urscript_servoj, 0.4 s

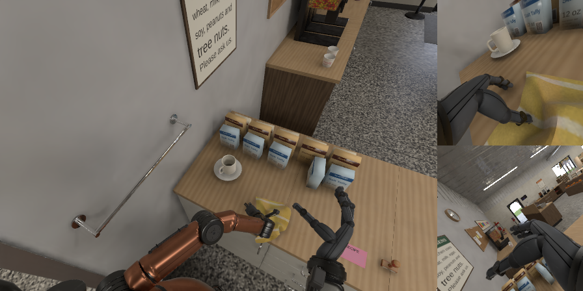R joints -10 -27 -5 125 -29 -11 94, 417 -207 700, 69 72 5, 71 -69 10, 81, tips 13 -10 103, 18 89 104, 3 90 105, -11 90 102. L joints -17 95 13 55 85 -67 -19, 605 -31 12, 37 -8 -92, -30 -95 -4, 69, tips 17 -1 105, 21 -79 106, 5 -86 104, -8 -34 55. Torso joints 276. Camera 153 -143 1147, 52 34 -78, 49 -87 -6
servoj([-0.1703, -0.4790, -0.0844, 2.1793, -0.5035, -0.1957, 1.6356]) # right
rq_move(0) # right
set_thumb([0.013, -0.010, 0.103]) # right
set_index([0.018, 0.089, 0.104]) # right
set_middle([0.003, 0.090, 0.105]) # right
set_ring([-0.011, 0.090, 0.102]) # right
servoj([-0.2887, 1.6512, 0.2308, 0.9598, 1.4802, -1.1706, -0.3285]) # left
rq_move(36) # left
set_thumb([0.017, -0.001, 0.105]) # left
set_index([0.021, -0.079, 0.106]) # left
set_middle([0.005, -0.086, 0.104]) # left
set_ring([-0.008, -0.034, 0.055]) # left
set_torso([0.276])

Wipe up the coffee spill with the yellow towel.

servoj([-0.1735, -0.4766, -0.0887, 2.1769, -0.5055, -0.1953, 1.6363]) # right
servoj([-0.2651, 1.6230, 0.2456, 1.0084, 1.4756, -1.1212, -0.3280]) # left
rq_move(16) # left
set_thumb([0.012, 0.006, 0.104]) # left
set_index([0.019, -0.081, 0.105]) # left
set_middle([0.005, -0.080, 0.106]) # left
